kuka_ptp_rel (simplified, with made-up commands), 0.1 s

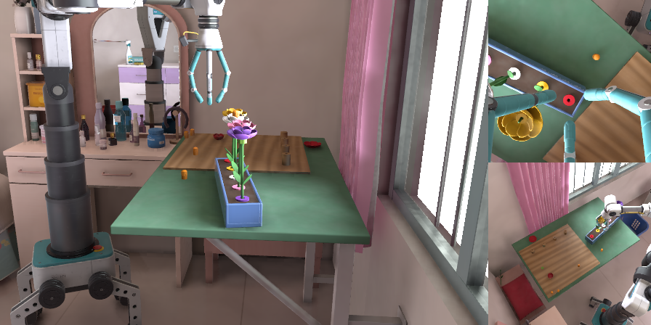R joints 88 88 -87 121 90 -91 -41, 421 -484 1042, 1 0 -100, 28 96 0, 43, tips 0 -27 199, 25 14 200, -25 14 200. Torso joints 441. Base. Camera 22 -1792 1253, 35 89 -28, 93 -36 2

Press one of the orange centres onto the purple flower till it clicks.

PTP_REL {A1 -2.31, A2 0.13, A3 -1.46, A4 1.83, A5 -2.62, A6 2.72, A7 -3.94}
GRIP(33.0)
SET_thumb({thumb_x 0.0, thumb_y 2.1, thumb_z -1.4})
SET_index({index_x -4.0, index_y -2.3, index_z -1.8})
SET_middle({middle_x 4.0, middle_y -2.4, middle_z -1.8})
